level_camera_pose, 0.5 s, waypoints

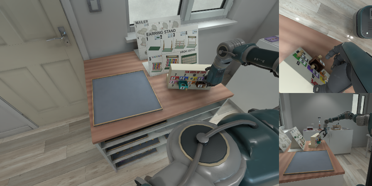R 382 454 530, -3 68 73, 13 73 -67, 47, tips 15 5 124, 15 90 126, 7 43 74, -10 40 66, -22 39 59. Base. Head -50 48. Camera 1421, 0 74 67, 100 0 0
R595614383497568573513573433047t500500500i500500500m500500500r500500500l500500500 B500500500 E500500

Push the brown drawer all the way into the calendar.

R596618381491578562544559432018t500519500i500477500l501500500
